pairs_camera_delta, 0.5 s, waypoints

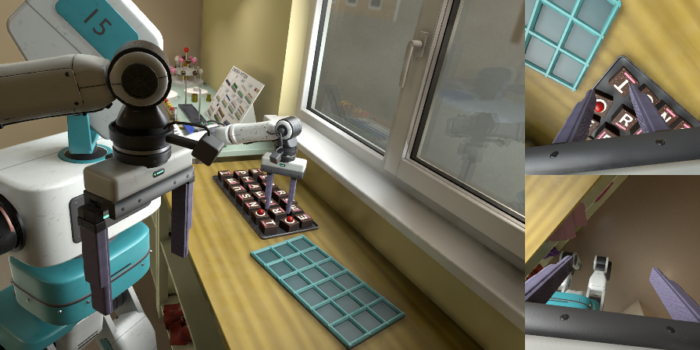R -154 127 538, -10 90 42, -49 32 -81, 128. L 49 99 1287, -10 90 41, -96 -20 20, 56. Base. Camera 726, 10 -90 -42

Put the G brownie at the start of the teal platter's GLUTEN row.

R: position x=+0 y=+0 z=+0 | L: position x=-14 y=-32 z=+130 rotation rx=+3.6 ry=-30.8 rz=-14.3 | base forward=+0 left=+0 turn_left=+0.0
